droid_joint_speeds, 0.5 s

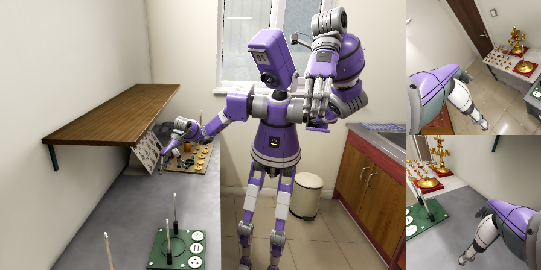R joints 6 40 36 128 42 -90 49, 381 -418 199, 17 30 -94, 74 -67 -8, 70, tips 15 -12 123, 15 102 125, 6 44 74, -10 40 66. L joints 131 12 -42 54 48 -112 26, 586 121 620, 0 0 -100, -100 0 0, 96, tips 15 12 123, 21 -106 124, 4 -106 125, -13 -107 122. Torso joints 472. Base. Camera 1240 104 783, -85 -36 -38, -39 92 0

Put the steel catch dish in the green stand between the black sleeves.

[-0.52, -0.35, 0.70, 0.05, 0.18, 0.02, -0.37, 0.27, 0.000, 0.000, 0.000, 0.000, 0.000, 0.000, 0.000, 0.000, 0.000, 0.000, 0.000, 0.000, 0.00, 0.00, 0.00, 0.00, 0.00, 0.00, 0.00, 0.00, 0.000, 0.000, 0.000, 0.000, 0.000, 0.000, 0.000, 0.000, 0.000, 0.000, 0.000, 0.000, 0.000, 0.000, 0.000, 0.000]
